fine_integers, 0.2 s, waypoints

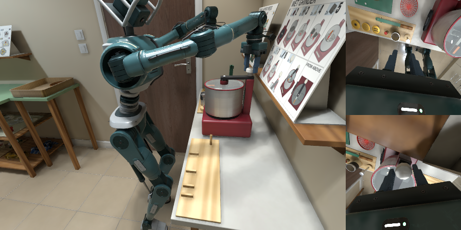R 586 -24 328, 0 0 -100, 45 -89 0, 47. L 420 245 375, -2 1 -100, -12 -99 -1, 32. Base. Camera 306 -905 551, -11 88 -45, 99 8 -7
58623,-2395,32781,-30530,-7331,-56,4651,42037,24539,37524,-31295,1873,251,3173,0,0,0

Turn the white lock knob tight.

58626,-2352,32787,-30554,-7286,-52,3651,42039,24561,37617,-31369,1868,292,3173,-2,15,1
